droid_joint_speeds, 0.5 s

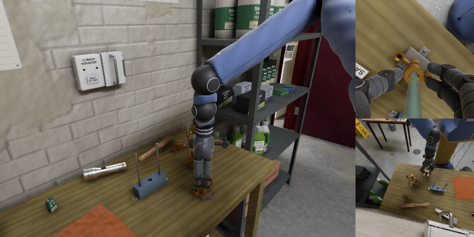R joints -23 118 6 133 -59 6 33, 491 -492 912, -1 0 -100, -32 95 0, 40, tips 0 -32 176, 15 31 178, -15 31 178. Torso joints 654. Base. Camera 250 100 1415, 46 -80 -39, -87 -48 -3

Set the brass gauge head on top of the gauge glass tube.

[0.04, 0.08, 0.07, -0.03, -0.02, 0.12, -0.03, 0.73, 0.000, 0.000, 0.000, 0.000, 0.000, 0.000, 0.000, 0.000, 0.000, 0.000, 0.000, 0.000, 0.000]
